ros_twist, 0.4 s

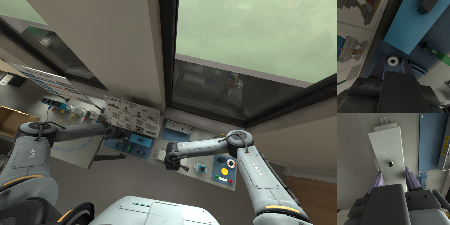R 201 -20 125, 7 -1 -100, 99 -15 7, 58. L 308 388 15, 0 0 -100, -98 -19 0, 46. Base. Head 8 69. Camera 215 8 966, 36 5 -93, 14 -99 0

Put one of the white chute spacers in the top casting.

right_twist: {linear: {x: 0.004, y: 0.002, z: -0.008}, angular: {x: 0.02, y: 0.16, z: -0.01}}
right_gripper: {position: 0.048}
left_twist: {linear: {x: 0.000, y: 0.000, z: 0.000}, angular: {x: 0.00, y: 0.00, z: 0.00}}
left_gripper: {position: 0.046}
cmd_vel: {linear: {x: 0.000, y: 0.000}, angular: {z: 0.000}}
head: {pan: 0.00, tilt: 0.00}
